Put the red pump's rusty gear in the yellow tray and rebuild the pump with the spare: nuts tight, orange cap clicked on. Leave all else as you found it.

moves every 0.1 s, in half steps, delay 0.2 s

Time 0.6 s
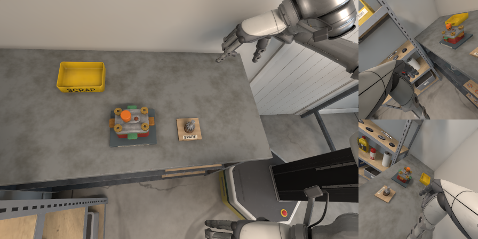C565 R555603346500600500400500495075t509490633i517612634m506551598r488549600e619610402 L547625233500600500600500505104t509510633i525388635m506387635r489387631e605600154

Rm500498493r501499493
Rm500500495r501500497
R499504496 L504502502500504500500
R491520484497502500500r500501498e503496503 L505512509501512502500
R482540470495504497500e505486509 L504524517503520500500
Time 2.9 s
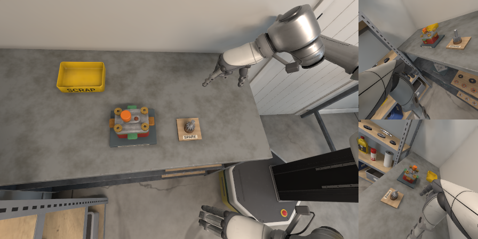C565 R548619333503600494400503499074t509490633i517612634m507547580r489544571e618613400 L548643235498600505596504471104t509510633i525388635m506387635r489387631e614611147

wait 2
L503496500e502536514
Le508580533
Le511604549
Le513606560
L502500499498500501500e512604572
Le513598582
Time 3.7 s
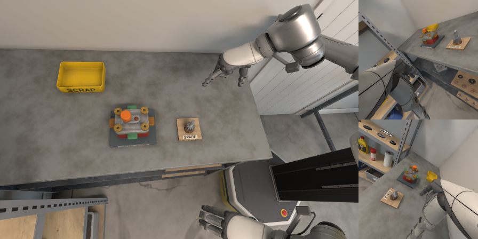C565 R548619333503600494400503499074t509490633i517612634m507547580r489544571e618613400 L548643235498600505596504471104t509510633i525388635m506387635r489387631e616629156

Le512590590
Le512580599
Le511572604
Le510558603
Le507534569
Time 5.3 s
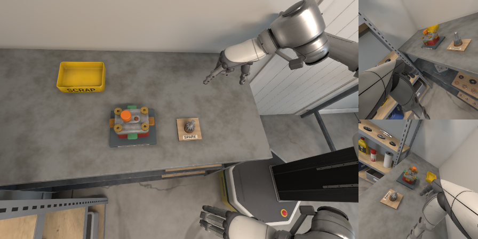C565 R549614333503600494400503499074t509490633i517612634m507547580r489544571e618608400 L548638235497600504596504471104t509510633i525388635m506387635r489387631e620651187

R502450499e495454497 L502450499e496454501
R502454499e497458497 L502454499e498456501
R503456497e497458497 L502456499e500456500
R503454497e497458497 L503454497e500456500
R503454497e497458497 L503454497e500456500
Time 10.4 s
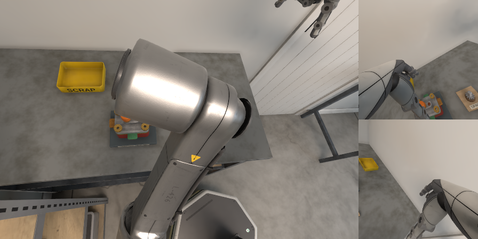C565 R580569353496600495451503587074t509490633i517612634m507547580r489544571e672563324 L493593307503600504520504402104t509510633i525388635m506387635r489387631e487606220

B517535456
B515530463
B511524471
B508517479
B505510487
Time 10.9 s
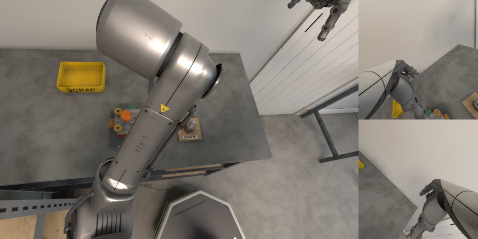C565 R587569353495600496468503595074t509490633i517612634m507547580r489544571e671563306 L493593323503600504502504400104t509510633i525388635m506387635r489387631e470606240

hold
hold
hold
hold
hold
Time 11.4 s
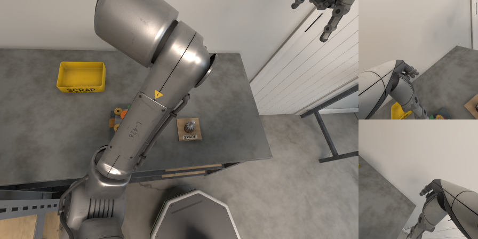C565 R588569353495600496471503596074t509490633i517612634m507547580r489544571e671563304 L494593326503600504499504400104t509510633i525388635m506387635r489387631e468606243

hold
hold
R478506496500502503500t501504501i500492502 L486518491t500498501i500502501m500502500r500502500
R452516494498502504500t501508501i499489502 L473538481500502500500t501494501i500506501m500506500r500506500
R426528491497502505500t502510500i500487501 L458560473497504500500t501491500i500509500m500509500r500509500
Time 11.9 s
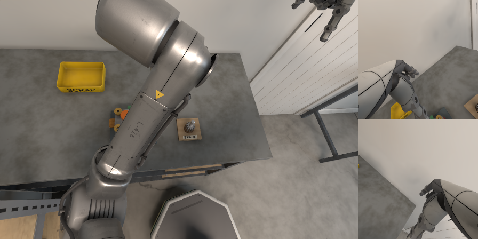C565 R588569353495600496471503596073t509490633i517612634m507547580r489544571e670563305 L494593326503600504499504400104t509510633i525388635m506387635r489387631e468607241

R410532488498502507500t502511500i500488500 L448572468497504500500t502490500i500508499m500511500r500511500
R405538485498504507500t502510500i500490500 L444580464t502490500m500511500r500511500
R408538482498504507500t502510500i500490500 L446578459498502501500t502490500i500505499m500511500r500511500
R411540477498502507500t502510500i500490500 L449576454498502504500t502489500i500507500m500511500r500511500
R413540473500502506500t502511500i500489500 L451572453498502504500t502489500i500510500m500511500r500511500
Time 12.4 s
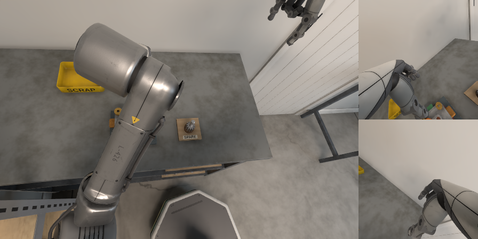C565 R568577351489599493474504596048t511505634i516593636m507547580r489544571e654572311 L482610319503600502496502400080t511496634i525399635m506402635r489401631e463614223

R413542470500502506500t502511500i500490500 L459560456498502504500t502490500i500511500m500510500r500510500
R414544466501500504500t502510500i500495500 L467544465t501496500i500511500m500505500r500505500
R417546463501500504500t500498500 L483524480t500498500i500505500m500504500r500503500
R421548460502498506500t500512498i501483496m500500498r500500498 L495508491t500502500i500501500m500501500
R425552457t500498500i500498500m500499500r500499500 Lt501486498i500506499m500505499
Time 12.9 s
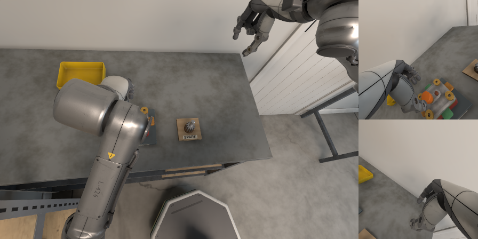C565 R545588344485599493475503597026t514521634i517580636m507547580r489544571e636581312 L471626309501600501495501400052t513483634i525415635m506416635r489415631e460618207

R430554453503498503500t500502500m500500501r500499500 Lt500499500i500501500m500501500r500501500
R433556450503498503500t500504500i500501501m500500501r500500501e451534484 Lt500496500i500503500m500502500
R438560448504496502500t500502500i499503500e459534480 Lt499505501i500499501m500498501
R447566448506494500500e466536476 Lm500499500
R455570449506494500500e472538471 L502498499
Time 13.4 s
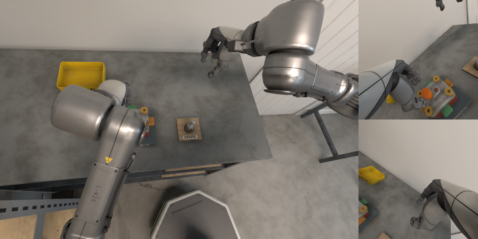C565 R526603332483598494473501596020t514525634i517575635m507547580r489543571e622590308 L471626308500600500495501400044t514479634i525418635m506419635r489417631e460618207

R468564454506494500500e483534475
R481550463
R494528481503498500500
hold
hold
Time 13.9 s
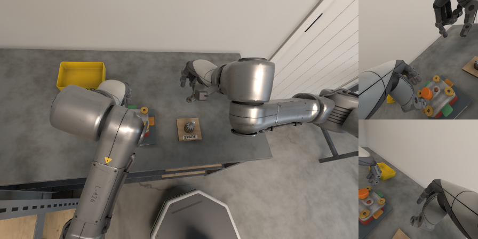C565 R516618321483599498469497595022t514524634i516578635m507547580r489543571e618598302 L471626308501600501495501400047t513481634i525417636m506418635r489417631e460618207

hold
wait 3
R504498499 L504498499
hold
hold
hold
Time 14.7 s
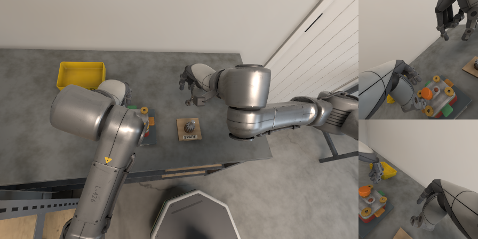C565 R517619322483599498468496595022t514524634i516578635m507547580r489543571e618598302 L471626308501600500495501400047t513481634i525417636m506418635r489417631e460618207

L502514499
L503532500
L502538499
L502532499
L502526499
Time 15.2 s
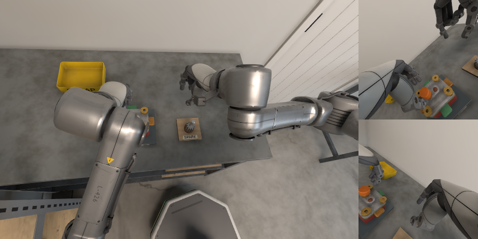C565 R517619322483599498468496595022t514524634i516578635m507547580r489543571e618598302 L472631309501600500495500400047t513481634i525417636m506418635r489417631e461619205

L503520497
L503510497
hold
hold
L503498500
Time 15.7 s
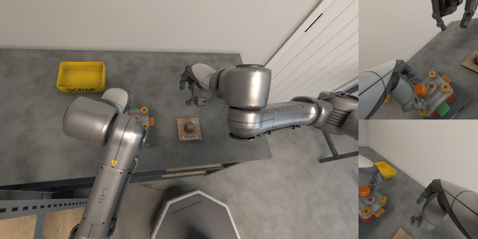C565 R517619322483599498468496595022t514524634i516578635m507547580r489543571e618598302 L471636309501600500495501400047t513481634i525417636m506418635r489417631e462620203

Lt500498500i500503500m500501500r500502500
L502498499t501495500i500506500m500505500r500505500
Lt501491500i500509500m500508500r500508500
Lt502489500i500510500m500511500r500510500
Lt502489500i500511500m500511500r500511500
Lt501494500i500506500m500510500r500507500
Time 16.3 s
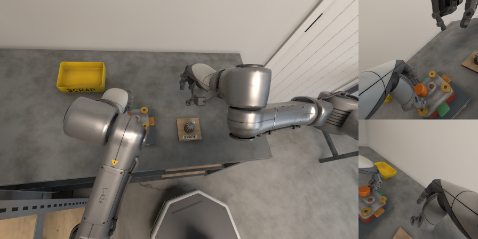C565 R517619322483599498468496595022t514524634i516578635m507547580r489543571e618598302 L471636309501600501495501400034t514475634i525425636m506424635r489423631e462620204

Lt500500499i500503499m500501500r500505500
Lt502479493i499513495m500504497r500504500
Lt505459483i497523491m500510495
Lt508447471i496531486m499515493
Lt507449472
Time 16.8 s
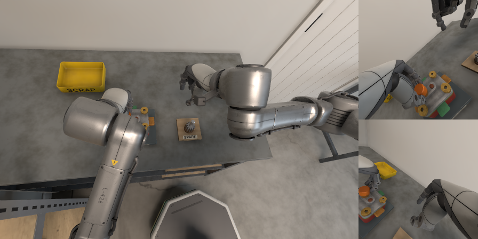C565 R517619322483599498468496595022t514524634i516578635m507547580r489543571e618598302 L471636309500600500495500400024t515471634i525430635m506430635r489434631e462620204

Lt507450472i496533485m500517493r500502500
L503496500t507451473
L503488500t507451473m500517493
L502480499t507451473
L502480499t507451472
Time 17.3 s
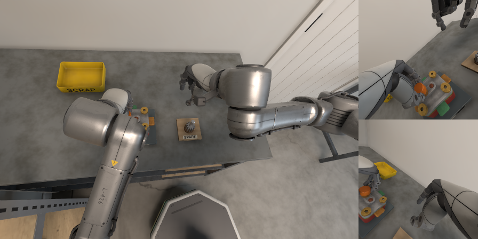C565 R517619322483599498468496595022t514524634i516578635m507547580r489543571e618598302 L471636309501600500495500400023t515468634i525429636m507430635r489436631e462620204

Lt507451473
Lt507451473
Lt507451473
Lt506451473
Lt506451473
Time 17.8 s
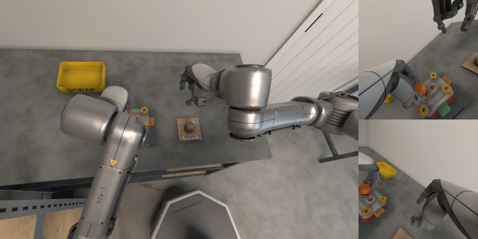C565 R517619322483599498468496595022t514524634i516578635m507547580r489543571e618598302 L471634309501600501495501400022t516468634i525429636m505430635r489437631e462620205

Lt506451473
Lt506451473
Lt505454475i497532486m501516493
Lt504460481i497528489m501513494
Lt502467487i498523492m501511496
Lt501475491i500519494m500509497
Lt500480494i499516495m500507497
Lt500483495i498514496
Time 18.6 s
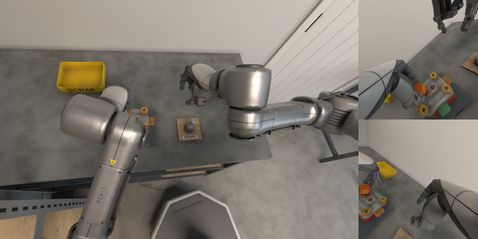C565 R517619322483599498468496595022t514524634i516578635m507547580r489543571e618598302 L471634309501600500495501400023t515469634i525429636m507430635r489437631e462620204

L502496499t499485496i497513497
L497482500t499485496i498512497m500505498
L486470502t500486496i498511497
L456474507t500486497i499510497m500504499
L425488512t500487497
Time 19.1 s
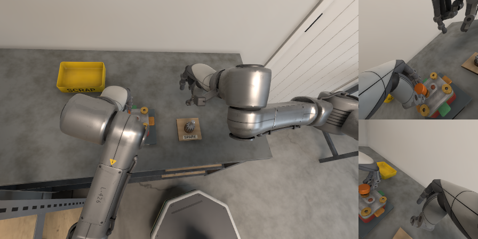C565 R517619322483599498468496595022t514524634i516578635m507547580r489543571e618598302 L471632309500600501495501400024t515471634i525430636m507430635r489437631e460619206

L406500513t500487497i499509497
L397506513t500487497
L397514516t500487497e468474509
L404526515t500487497m500503499
L431554509t500487497i498508498
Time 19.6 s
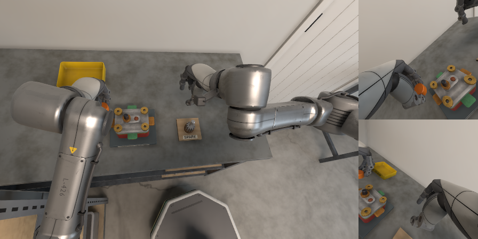C565 R517619322483599498468496595022t514524634i516578635m507547580r489543571e618598302 L449631312501600500494500400025t515471634i526430636m507430635r489437631e450612206

L461578504t500487497
L487594501t500487497
L500598497t500487497
L506584498t500487497
L506564498t500487497
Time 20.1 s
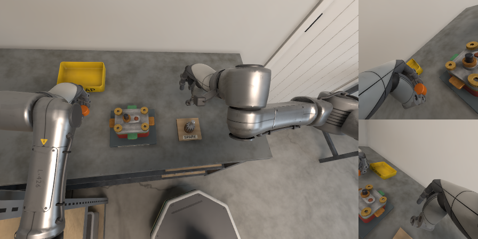C565 R517619322483599498468496595022t514524634i516578635m507547580r489543571e618598302 L436648314501600500494500400025t515471634i525430636m507430635r489437631e452613205

L506544498t500487497
L506530498t500487497
Lt500487497
L502502499t500487497
Lt500488497
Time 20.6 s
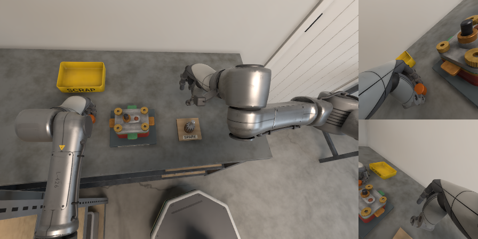C565 R517619322483599498468496595022t514524634i516578635m507547580r489543571e618598302 L436662314501600500495501400025t515471634i525430636m507430635r489437631e455616205

Lt500488497
Lt500488497e508504509
Lt500488497e531516518
Lt500488497e556528528
L504500499t500488497e568530536
L504500499498500501500t500488497e571526542
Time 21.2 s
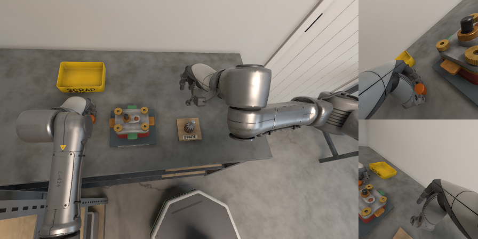C565 R517619321483599498468496595022t514524634i516578635m507547580r489543571e618598302 L436662314501600501495501400025t515471634i525430636m507430635r489437631e460619207

Lt500488497e571520545
Lt500488497e551512535
Lt500488497
Lt500488497
L503500497t500488497
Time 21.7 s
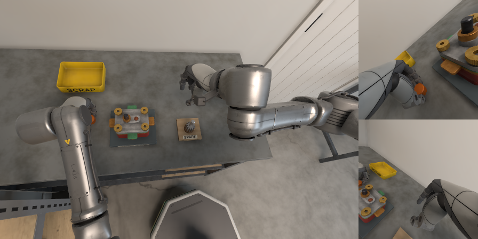C565 R517619322483599498468496595022t514524634i516578635m507547580r489543571e618598302 L436662314501600500495500400025t515471634i525430636m507430635r489437631e474623214

Lt500488497
Lt500489498i499508498
R485506498500494497500 Lt500496499i500503499m500501499
R461518494502484493500 Lt500501500i500499500m500499500
R431532491504478489500 Lr500499500
R413542488504476489500e425482505 L502498499i500499500m500499500r500498500
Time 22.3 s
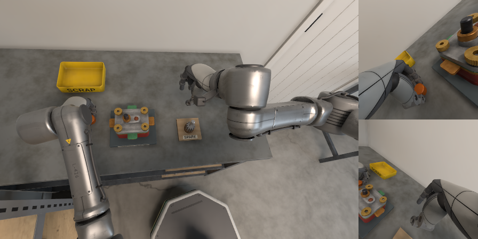C565 R514620321485599498466497594022t514524634i516578635m507547580r489543571e615597302 L436662314500600500495500400026t515472634i525430636m507430635r489437631e474623214

R402546488504476489500e413480501 Lt500501500i500498500m500499500
R402548488504476489500e411480495 L502496499t500502500i500497500m500497500r500497500
R416540489504478489500e420482493 L502484499t499506500i499492500m500494500r500493500
R434530491505478490500e437482494 L502466499t499508499i499489499m500491500r500487500
R464516495503486495500 L502440499500498497500t499508499i500490499m500490500r500486500
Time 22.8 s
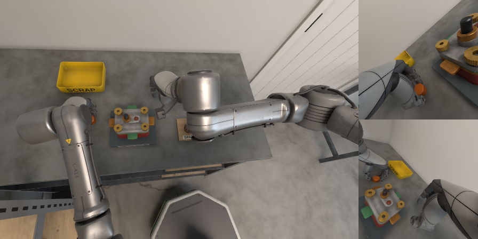C565 R492632319497600498446500584022t514524634i516578635m507547580r489543571e594592302 L436662314500600500495500400031t514474634i525427636m507427635r489434631e474623214

R489504496 L499418498500498494500t499504500i500494500r500487500
L492398499500498494500
L487386501500496494500e469474535
R502498499 L484380500501496492500i500501500r500499500e467468542
L483384499501496492500e465464541
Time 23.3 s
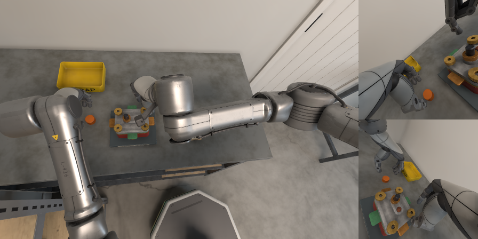C565 R485635318501600500440500580022t514524634i516578635m507547580r489543571e590591301 L435643314503600501496501400050t513482634i525416636m507416635r489416631e469620218

R502498499500498500500 L486404499501496492500e468466536
L490430498499496493500e477474531
L496460498499498496500
L500484500500500497500
hold
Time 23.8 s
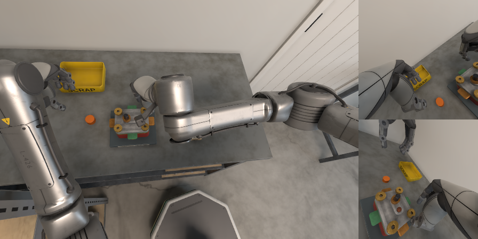C565 R485635318501600500439500579022t514524634i516578635m507547580r489543571e590591301 L431620314510600501500501400050t513482634i525417635m507416635r489416631e463614225

hold
hold
Lt500502500i500497501m500503499
Lt498509501i497488502m499517490r499510498
Lt497519501i495479501m499531472r499530481
Lt496524499i493477498m500532454r500541454
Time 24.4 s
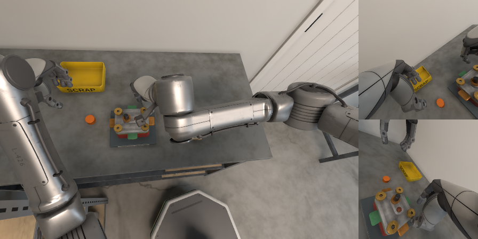C565 R485635318501600500439500579022t514524634i516578635m507547580r489543571e590591301 L431619315511599501500502400051t513483634i525415636m507418635r489416631e462613225

Lt497519498i494484497m502519460r501528448
Lm502506478r501510461
Lm500502492r501500484
Lm500500495r500500494
R502500499
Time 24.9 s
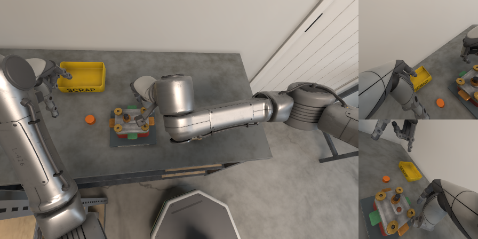C565 R485635318501600500439500579022t514524634i516578635m507547580r489543571e590591301 L431619315511599501500502400072t509509633i516390635m507453585r489457575e462613225

R503514497 Lr500500499
R503534497
R506538498
R504530499
R503516497
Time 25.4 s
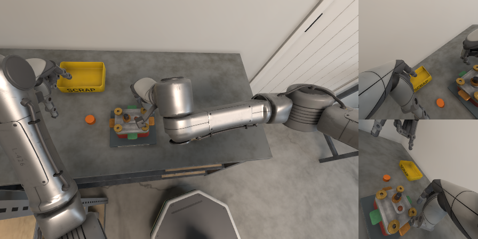C565 R485639318501600500439501579022t514524634i516578635m507547580r489543571e590593300 L431619315511599501500501400073t509510633i516390635m507453581r489457572e462613225

hold
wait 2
R503498500t500501500i500498500
Rt501505500i500494500
Rt501508500i500491500
Rt500506500i500493500
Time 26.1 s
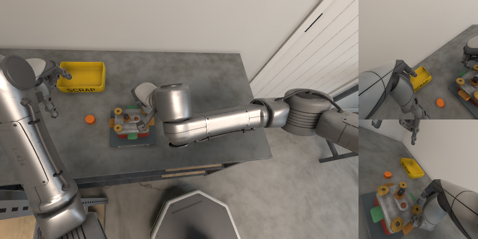C565 R485643318501600500439500579021t514525634i516577635m507547580r489543571e590594299 L431619315511599501500501400073t509510633i516390635m507453581r489457572e462613225

Rt501515496i502484495m500500498r500500498
Rt503532488i505469487m500500496r500500497
Rt506546475i509456474r500500497
Rt506546476m500500497r500500497
R500498497500488500500t506546475i505457474m500500497r500500497
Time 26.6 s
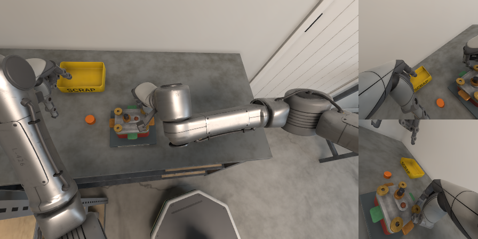C565 R485643318501600500439500579009t516532633i520567635m507547577r489543569e590594299 L431619315511599501500501400073t509510633i516390635m507453581r489457572e462613225

R500498497500460500500t506545475m500500497r500500497e524476527
R502498499498434501500t506546475i508457474m500500497r500500497
R502498499498420501500t506545476m500500497r500501497
R502496499498430501500t506544476i509455474m500500497r500501497
R500496500498460501500t506544476m500500497r500501497
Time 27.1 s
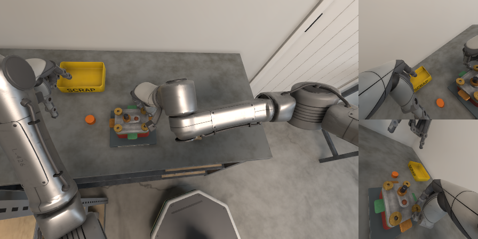C565 R485643318501600500418501557007t516534633i517569634m507547573r489544565e596588306 L431619315511599501500502400073t509510633i516390635m507453581r489457572e462613225

R502496499498486501500t506544476m500501497r500501498
R502496499t506545476r500501498
Rt506544476r500502499
Rt503529488i505471487r500501500
Rt501505499i501495499m500500501r500499501
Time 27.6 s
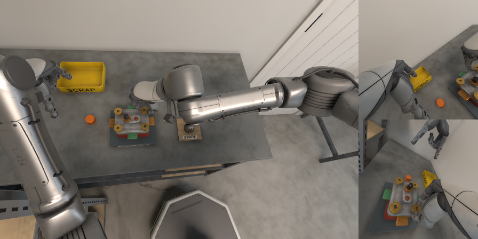C565 R485643318500600500406500534008t516534633i516569634m507548568r489545561e598584309 L431619314511599501500502400073t509510633i516390635m507453581r489457572e462614225

Rt500499500i499501500
Ri498501500
Ri499501500
Rt500501500i499501500
R510498505501506502500t500499499i499503499
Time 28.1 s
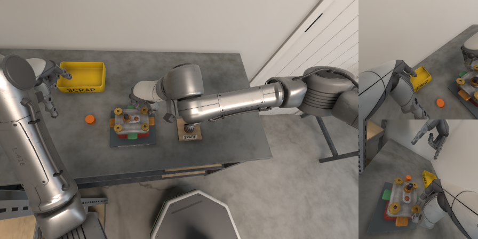C565 R485643318500600500406500534012t515531634i517570635m507548569r489545562e598584309 L431619314511599501500502400073t509510633i516390635m507453581r489457572e462614225

R526498517500518500500e516506500
R533498514500530500500i500501500e519514494
R521496484500536500500
R499496453500532500500t499497501i500500501m500499504r500499504
R480498443500522500500m500499506r500499505
